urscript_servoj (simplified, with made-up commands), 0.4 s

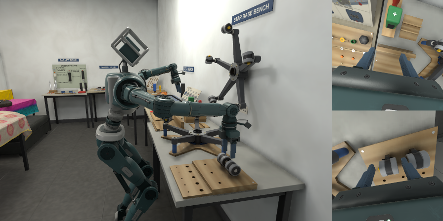R joints 77 68 -81 71 -94 82 5, 493 -515 91, 6 0 -100, -3 -100 0, 68. L joints 110 65 -92 106 -88 92 -139, 475 323 276, 28 0 -96, 0 -100 0, 64. Torso joints 343. Base. Camera 29 -1299 500, 19 95 -23, 98 -20 0
right: servoj([1.3500, 1.1886, -1.4216, 1.2421, -1.6374, 1.4338, 0.0814])
right: rq_move(98)
left: servoj([1.9254, 1.1393, -1.6032, 1.8487, -1.5332, 1.5970, -2.4327])
left: rq_move(107)
set_torso([0.343])
set_base([0.000, 0.000, 0.0000])

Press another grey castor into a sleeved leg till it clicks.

right: servoj([1.2807, 1.1630, -1.4357, 1.2066, -1.6364, 1.3511, 0.0479])
right: rq_move(191)
